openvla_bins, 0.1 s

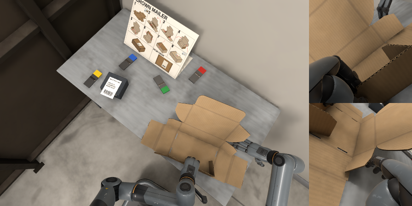R 481 268 957, 3 34 94, -77 -59 24, 96, tips 17 -37 107, 32 130 106, 6 131 107, -21 131 104. L 183 316 926, 2 24 97, -40 89 -21, 0, tips 17 -37 122, 24 -50 123, 6 -49 124, -14 -42 57. Base. Camera 1827, 1 -31 -95

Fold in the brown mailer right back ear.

120 135 125 128 125 117 255 128 128 128 128 128 128 128 128 128 128 128 128 128 128 128 128 128 128 0 128 128 128 128 128 128 128 128 128 128 128 128 128 128 128
